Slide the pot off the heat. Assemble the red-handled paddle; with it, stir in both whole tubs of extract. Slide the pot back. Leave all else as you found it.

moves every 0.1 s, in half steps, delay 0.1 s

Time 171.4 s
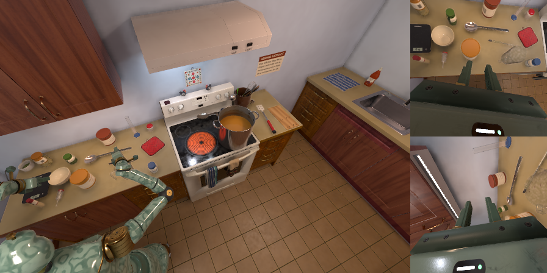C551 R349713401443526578515597479032e432745339 L272703348491580560599500515030e227681264

B499528500
B499524500
B499520500
B499515500
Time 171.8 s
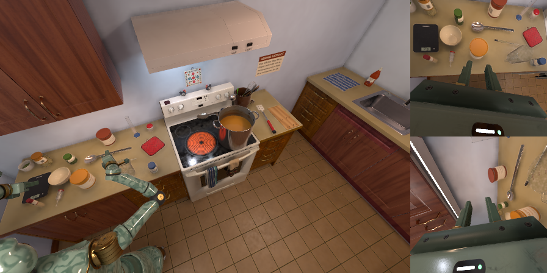C551 R338713396443526578515597479032e422745334 L261703342491580560599500515030e217681259

B500511500
B500507501
B500503500
hold
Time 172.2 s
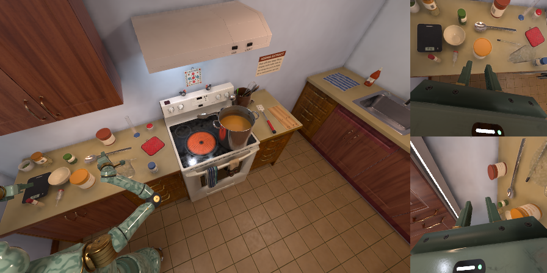C551 R334713394443526578515597479032e419745332 L257703340491580560599500515030e214681257

hold
hold
hold
R489508491500498500500 L498504501
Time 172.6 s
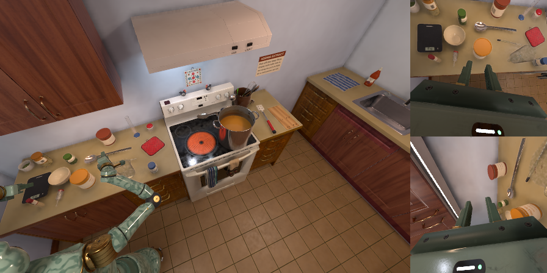C551 R335713394443526578515597479032e419745332 L258703340491580560599500515030e214681257

R476522482501496502500 L496508505
R457540471501494502500 L492518510
R439554459503492501500 L488526515
R427562452504492502500 L486534522
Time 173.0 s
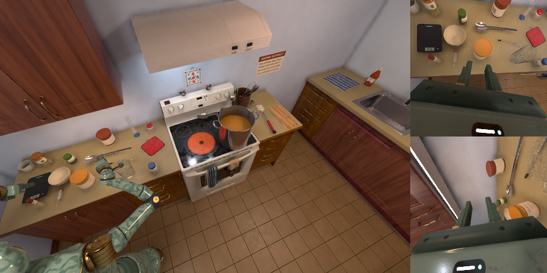C551 R328720389440525576515597480032e416751331 L256706342491580560599500515030e213683258

R424566447504490502500 L482542527
R424568447504488502500 L481548529
R425568449502490503500 L479550530
R424568447502490503500 L478550532
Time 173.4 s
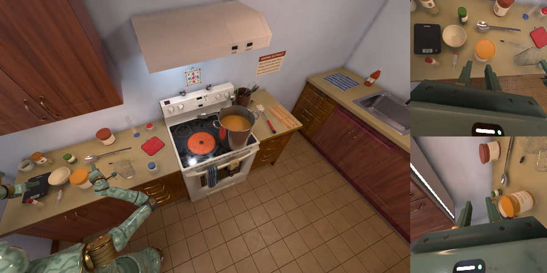C551 R311735378434521572514598484032e406764327 L252716349491580560599500515030e212690261

R424568447504490502500 L479550530
R426568450504490502500 L479550530
R430564455501490502500 L479550530
R438562472501492502500 L480550532
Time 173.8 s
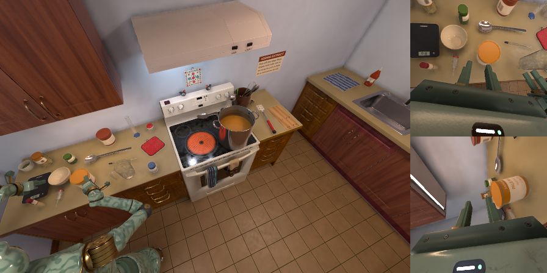C551 R292752365428518567513598487032e396775321 L247729357491580560599500515030e211697264

R447558492501494502500 L480550532
R453552512 L479548530
R461548524500498500500 L480544528
R466544528 L484538523
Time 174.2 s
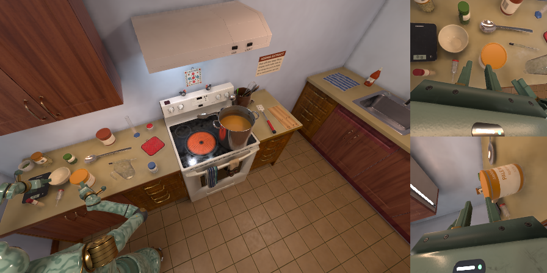C551 R282763366426517565513598488032e389779318 L243739363491580559599500515030e212703267

R468540528 L489530517
R478530524 L493518512
R486518514 L494510506
R494508506 L498504501
